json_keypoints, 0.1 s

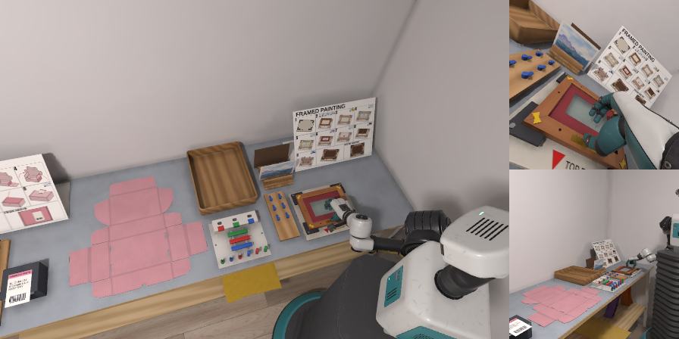R 230 -389 50, 13 -18 -97, 55 -80 22, 31, tips 15 23 124, 24 72 125, 6 66 125, -10 41 61, -21 39 56. Base. Camera 385 362 1292, 15 -55 -82, -94 -34 6
{"arm": {"points": [214.5, -367.6, 167.5, 216.5, -368.7, 44.8, 244.5, -409.5, 56.1], "thumb": [15.3, 23.1, 123.6], "index": [23.8, 72.2, 124.6], "middle": [6.2, 65.6, 125.0], "ring": [-9.7, 41.1, 61.2], "little": [-21.3, 39.4, 56.0]}, "base": [0.0, 0.0, 0.000]}

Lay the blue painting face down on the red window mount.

{"arm": {"points": [210.7, -365.3, 175.5, 214.0, -368.6, 53.5, 238.7, -404.5, 63.3], "thumb": [15.4, 26.1, 124.3], "index": [24.0, 66.9, 125.3], "middle": [6.1, 65.6, 125.1], "ring": [-9.8, 39.2, 64.6], "little": [-21.3, 39.5, 57.9]}, "base": [-0.1, 0.0, 0.000]}
